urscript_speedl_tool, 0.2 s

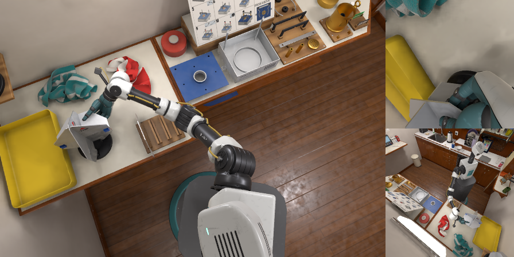R -449 1013 336, -66 -7 -75, -17 98 6, 0, tips 15 40 124, 20 54 126, 5 52 125, -12 49 121, -27 50 109. Base. Camera 1133, 0 96 28, 100 0 0

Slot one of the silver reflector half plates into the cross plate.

speedl(in_tool([-0.001, -0.003, 0.000, 0.02, 0.05, 0.04]), a=5)
rq_move(243)
set_thumb([0.007, -0.026, 0.002])
set_index([-0.001, 0.029, 0.003])
set_middle([0.000, 0.027, 0.002])
set_ring([-0.001, 0.025, 0.000])
set_little([0.001, 0.025, 0.000])
set_base([0.000, 0.000, 0.00])
